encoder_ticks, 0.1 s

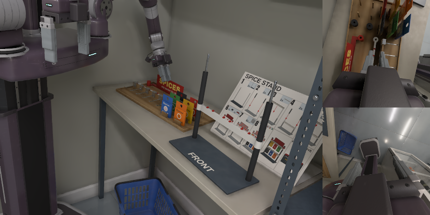R joints 0 -4 2 136 1 46 0, 297 -185 418, 1 1 -100, 0 -100 -1, 94. L joints 87 56 29 68 -137 -48 36, 195 586 132, 49 -22 -84, -38 -92 2, 21. Torso joints 860. Base. Camera 795 -683 601, -40 82 -41, 88 47 10
2048,1997,2069,3594,2056,2576,2043,94,3035,2690,2381,2818,484,1500,2461,21,860,0,0,2048

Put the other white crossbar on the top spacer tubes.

2048,1998,2069,3594,2055,2576,2044,94,3067,2719,2366,2793,450,1505,2470,21,860,0,0,2048
